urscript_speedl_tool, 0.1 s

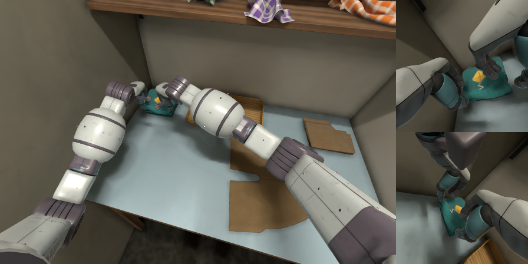R -157 608 673, -4 97 24, -54 -22 81, 31, tips 21 32 154, 30 84 155, 6 84 154. L -279 618 702, -1 97 25, 6 25 -97, 31, tips 21 -32 153, 30 -84 154, 6 -84 154. Base. Camera 1528, 0 78 63, 100 0 0

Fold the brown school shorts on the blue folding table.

speedl(in_tool([-0.006, -0.079, -0.063, 0.03, 0.06, 0.08]), a=5) # right
rq_move(187) # right
set_thumb([0.000, 0.000, 0.000]) # right
set_index([0.000, 0.000, 0.000]) # right
set_middle([0.000, 0.000, 0.000]) # right
speedl(in_tool([0.005, 0.033, -0.055, -0.02, 0.02, 0.11]), a=5) # left
rq_move(188) # left
set_thumb([0.000, 0.000, 0.000]) # left
set_index([0.000, 0.000, 0.000]) # left
set_middle([0.000, 0.000, 0.000]) # left
set_base([0.000, 0.000, 0.00])
